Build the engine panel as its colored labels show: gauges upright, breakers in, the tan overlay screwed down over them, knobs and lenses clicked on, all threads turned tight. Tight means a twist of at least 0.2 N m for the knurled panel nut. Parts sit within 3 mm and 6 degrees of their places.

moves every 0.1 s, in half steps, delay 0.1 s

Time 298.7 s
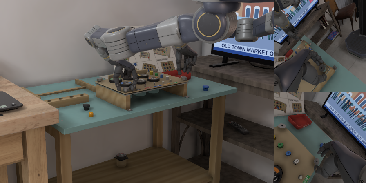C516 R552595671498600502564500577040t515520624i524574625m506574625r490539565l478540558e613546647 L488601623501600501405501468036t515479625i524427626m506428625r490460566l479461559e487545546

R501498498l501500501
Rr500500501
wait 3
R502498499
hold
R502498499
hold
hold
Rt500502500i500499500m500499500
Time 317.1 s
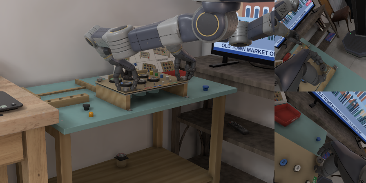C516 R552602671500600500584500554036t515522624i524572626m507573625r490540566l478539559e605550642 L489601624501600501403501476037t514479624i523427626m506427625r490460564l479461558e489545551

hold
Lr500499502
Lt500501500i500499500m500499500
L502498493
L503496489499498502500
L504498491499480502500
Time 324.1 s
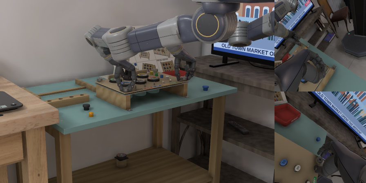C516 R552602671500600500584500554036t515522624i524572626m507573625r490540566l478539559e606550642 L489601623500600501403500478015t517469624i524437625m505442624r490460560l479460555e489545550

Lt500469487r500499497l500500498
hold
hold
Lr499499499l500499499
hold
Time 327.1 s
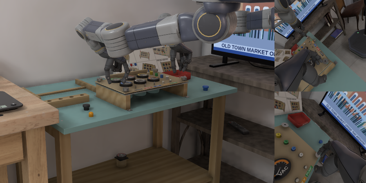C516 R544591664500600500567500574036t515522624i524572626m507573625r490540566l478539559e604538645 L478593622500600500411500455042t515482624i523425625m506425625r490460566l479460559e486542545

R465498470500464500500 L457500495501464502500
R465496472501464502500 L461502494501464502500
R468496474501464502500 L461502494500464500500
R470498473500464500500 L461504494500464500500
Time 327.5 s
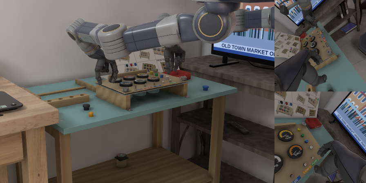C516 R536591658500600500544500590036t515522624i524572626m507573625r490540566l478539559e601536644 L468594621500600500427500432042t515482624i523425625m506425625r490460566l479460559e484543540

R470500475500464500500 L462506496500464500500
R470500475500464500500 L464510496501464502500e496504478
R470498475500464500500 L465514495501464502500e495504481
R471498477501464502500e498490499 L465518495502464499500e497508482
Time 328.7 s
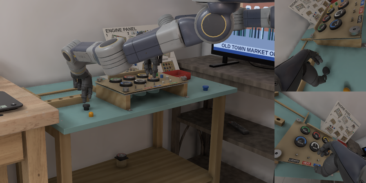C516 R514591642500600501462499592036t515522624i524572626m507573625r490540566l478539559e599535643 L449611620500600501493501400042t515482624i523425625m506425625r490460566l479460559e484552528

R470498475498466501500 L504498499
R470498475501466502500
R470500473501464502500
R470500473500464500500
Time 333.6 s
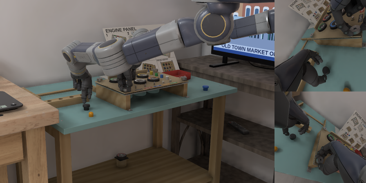C516 R488602622498600500454499589012t505533622i525556625m502564626r490543556l478542551e578546620 L449612620500600501493501400042t515482624i523425625m506425625r490460566l479460559e484552527

R502498499500500500500
Rt524531486i496484493m499479490
R504498499
hold
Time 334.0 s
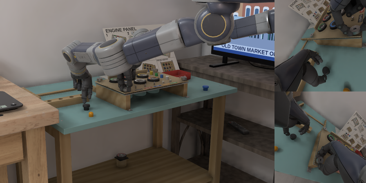C516 R488602622498600500454499589013t505533623i524556625m507565625r490543556l478542551e578546620 L449612620500600501493501400042t515482624i523425625m506425625r490460566l479460559e484552527

hold
Rt521527489i496486494m499482492
Rt510512497i498494498m500492497
Rt500499500i500501500m500501500
Rt500498500i500502500m500502500
Rt501497500i500504500m500503500
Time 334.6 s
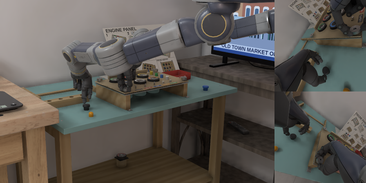C516 R488602622498600500454499589014t505532623i526556625m506566626r490543556l478542551e578546620 L449612620500600501493501400042t515482624i523425625m506425625r490460566l479460559e484552527

Rt501496500i500504500m500503500
Rt505490501i500514500m500509500r500500503l500499503
Rt507492502i500516500m500509500r500499504
Rt507495501i498511500m500506499r500498507l501498506
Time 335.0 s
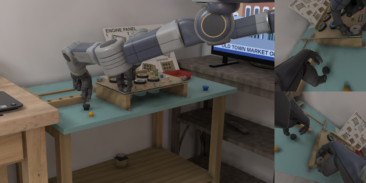C516 R488602621498600500454499589025t506527623i526563625m506571626r490542557l478541551e577546620 L449612620500600501493501400042t515482624i523425625m506425625r490460566l479460559e484552527

Rt505499500i498503500l501499503
Rt503500500m500498500r500500503
Rm500496500r500500502l500500502
Rr500500502
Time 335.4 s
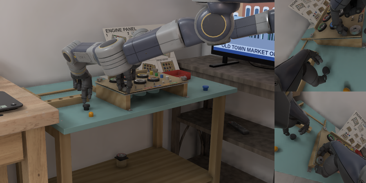C516 R488602621498600500454499589038t514522624i524573625m506576625r490541563l479540556e577546620 L449612620500600501493501400042t515482624i523425625m506425625r490460566l479460559e484552527

Rt501500500
Rr500500502l500500502
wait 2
R504498499500502500500
R504498501501504498500
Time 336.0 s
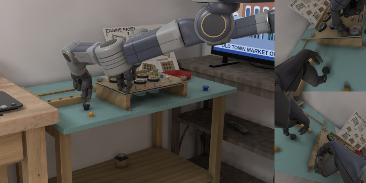C516 R488602621499600500454499589036t515522624i524573625m506573625r490541566l478539559e577546620 L449612620500600501493501400042t515482624i523425625m506425625r490460566l479460559e484552527

R504498501501504498500
hold
hold
R505480505
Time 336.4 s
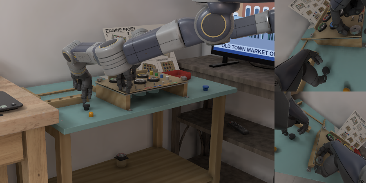C516 R488602622500600501456499590036t515522624i524573625m506573625r490541566l478539559e577545619 L449612620500600501493501400042t515482624i523425625m506425625r490460566l479460559e484552527

R510464508t500494500i500505500m500505500
R515452510500498500500t500490500i500509500m500510500
R523448515
R541456530500496500500i500505500
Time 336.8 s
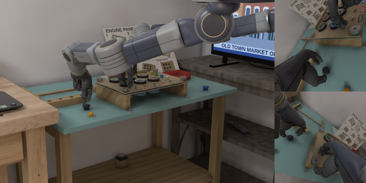C516 R490595623500600501456499590046t515517624i524577625m506578625r490541566l478539559e578543622 L449612620500600501493501400042t515482624i523425625m506425625r490460566l479460559e484552527

R563468547500494500500e557494565
R578482557498494501500e573502571
R585496562498492499500e582512565
R586504564499492498500e588516557
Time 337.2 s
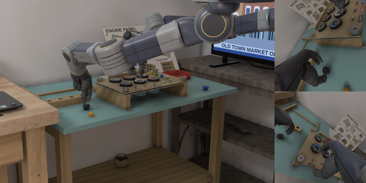C516 R499588631499600501453499588056t515512624i524582625m506583625r490541566l478539559e590542635 L449612620500600501493501400042t515482624i523425625m506425625r490460566l479460559e484552527

R585506562500492500500e590512550
R585506562500492500500
R585506562500492500500
R583506562500490500500
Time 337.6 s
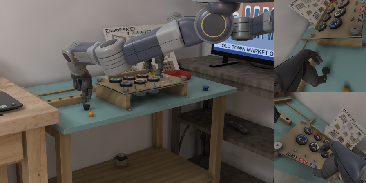C516 R521590647500600500447500585056t515512624i524582625m506583625r490541566l478539559e611545646 L449612620500600501493501400042t515482624i523425625m506425625r490460566l479460559e484552527

R584506564499490498500e596510517
R586508564499490498500e594502511
R585508562500490500500e594504503
R583506562500490500500e592506495
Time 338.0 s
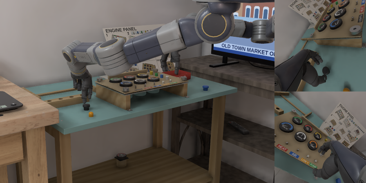C516 R537591659500600500442500581056t515512624i524582625m506583625r490541566l478539559e633548650 L449612620500600501493501400042t515482624i523425625m506425625r490460566l479460559e484552527

R583506562500492500500e587504491
R585506562500492500500e583504485
R585506562500490500500e578502481
R583508562500492500500e568504477
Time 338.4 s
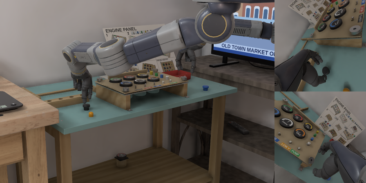C516 R558593675500600500435500576056t515512624i524582625m506583625r490541566l478539559e654549648 L449612620500600501493501400042t515482624i523425625m506425625r490460566l479460559e484552527

R581514561500492500500e560506475
R578526557500492500500e549508476
R573540553500494500500e539514477
R557554540500494500500e523522479
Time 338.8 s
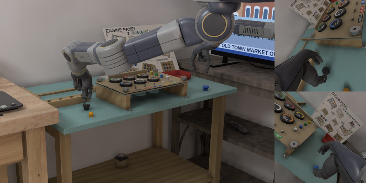C516 R573596687500600500431500572056t515512624i524582625m506583625r490541566l478539559e668550643 L449611620500600501493501400042t515482624i523425625m506425625r490460566l479460559e484552528

R536560525
R518552512502496499500
R507538504
R504520499
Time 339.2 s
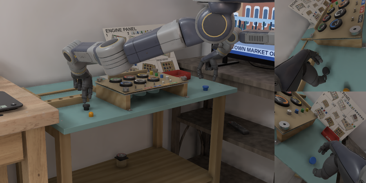C516 R584609695500600500428500569056t515512624i524582625m506583625r490541566l478539559e672556638 L449611620500600501493501400042t515482624i523425625m506425625r490460566l479460559e484552528

R501504498500500500500
hold
hold
hold
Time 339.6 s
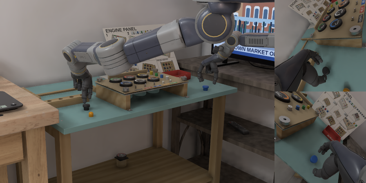C516 R585612696500600500427500569056t515512624i524582625m506583625r490541566l478539559e672557638 L449612620500600501493501400042t515482624i523425625m506425625r490460566l479460559e484552528

hold
R499498498
R499498496
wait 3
R493500498t500507500i500495500m500495500 L501498496500488500500
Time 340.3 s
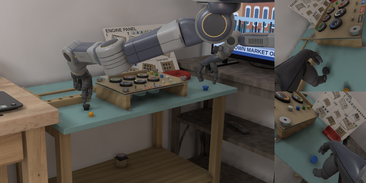C516 R584612695500600500427500569056t515512624i524582625m506583625r490541566l478539559e672557638 L449612620500600501493501400042t515482624i523425625m506425625r490460566l479460559e484552528

R487500497 L501500496500478500500
R491498496i500495500 L503500495500476500500
Rt500501500i500499500m501500500 L502500493500478500500
R501498498500498500500t501506500i500497500m500497500r500500499l501500499 L503498495500486500500
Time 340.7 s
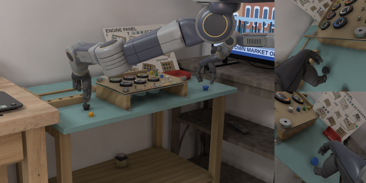C516 R583612695500600500428500569045t515518624i524577625m506578625r490541566l478539559e670557638 L449612619500600500506500400042t515482624i523425625m506425625r490460566l479460559e483552524

Rt500500501i500498500m500497500r500499500l501500500 L501498498
Rt500505500i500497500r500500499
Rt500498500i500500501r499500500
Ri500501500
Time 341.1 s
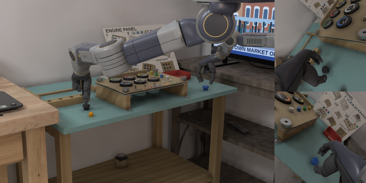C516 R583612695500600500427500568039t515521625i524574625m506575625r490540566l479539559e670557638 L449612619500600500512500401042t515482624i523425625m506425625r490460566l479460559e483552523

Rt500497500i500501500
R499504498t500502500i500498500
R499510498t500508499i500495500m500497500r500500499l500500499
R499516498t500502500i500499500m500499500r501500500l500499500
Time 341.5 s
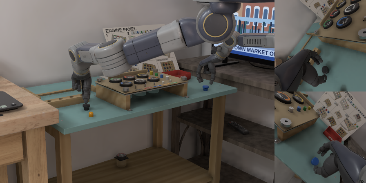C516 R582612695500600500427500568040t515520624i524574626m506575625r490540566l479539559e670557638 L449612619500600500512500401042t515482624i523425625m506425625r490460566l479460559e483552523

R501520498t500507499i500497499m500496499r500500499l500500499
R501520498t500497500i500501500m500499500r500500501l500500501
R502514499e496502501
R502510499t500505501i500493501m500494501e497498503
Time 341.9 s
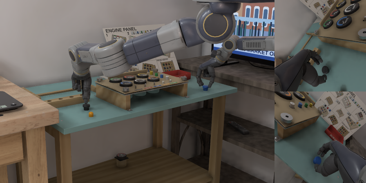C516 R582617695500600500427500568033t515524624i524572625m506572625r490540566l478539559e669560638 L449612619500600500512500401042t515482624i523425625m506425625r490460566l479460559e483552523

R500506500t500510500i500488500m500489500
R499502498t500511500i500487500m500488500
Rt500502500i500498499m500495500
Rt501507498i499498499m500500499r500500499l501500499
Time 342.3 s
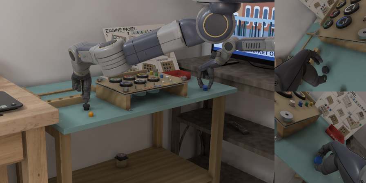C516 R582618695500600500427500568023t515527625i524564627m506565626r490540566l478539560e669559638 L449612619500600500512500401042t515482624i523425625m506425625r490460566l479460559e483552523

Rt502514496i499496498m500498498r500500497l501500497
Rt501512497m500498498
Rt501510497m500496498r500500497l501500497
Ri499494498r500500497l501500497
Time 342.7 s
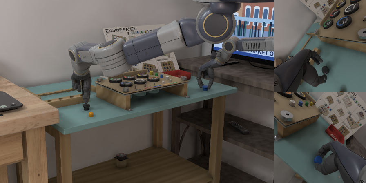C516 R582618695500600500427500568022t515528624i524565626m506566625r490540564l479539557e669559638 L449612619500600500512500401042t515482624i523425625m506425625r490460566l479460559e483552523

R501490498t501510497
R501472498r500500497l500500498
R497448497500498500500t501511497r500500497l500500498
R492428492500494500500i499494498l500500498
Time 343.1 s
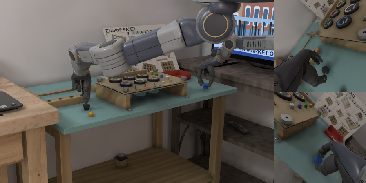C516 R582614695500600500427500568022t515528624i524565625m506566625r490540560l479539554e670559638 L449612619500600500512500401042t515482624i523425625m506425625r490460566l479460559e483552523

R481420484500492500500m500495498r500501497l500501498e497460519
R468422476500492500500t502512497i499493498e490458524
R456432467500492500500l500501499e478466525
R442446456500490500500r500501499l500501499e466472526
